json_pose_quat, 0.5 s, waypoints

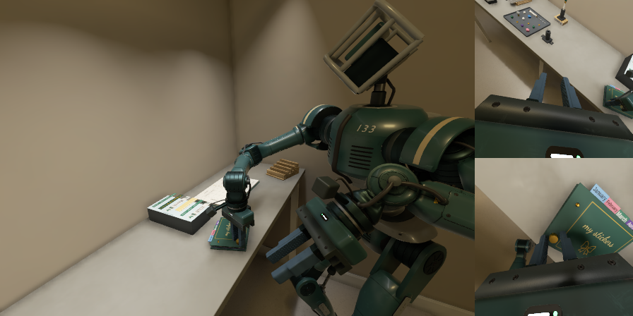R 468 -46 33, 0 -1 -100, 38 -93 1, 25. L 484 272 232, 79 -16 -60, -19 -98 1, 30. Base. Camera 610 525 510, -24 -92 -31, -96 27 -5
{"right": {"position": [0.468, -0.046, 0.033], "rotation": [0.004, 0.981, 0.193, -0.001], "gripper": 0.025}, "left": {"position": [0.484, 0.272, 0.232], "rotation": [0.046, 0.889, -0.082, 0.447], "gripper": 0.030}, "base": [0.000, 0.000, 0.000]}

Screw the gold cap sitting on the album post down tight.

{"right": {"rotation": [0.000, 0.720, 0.694, -0.003]}}
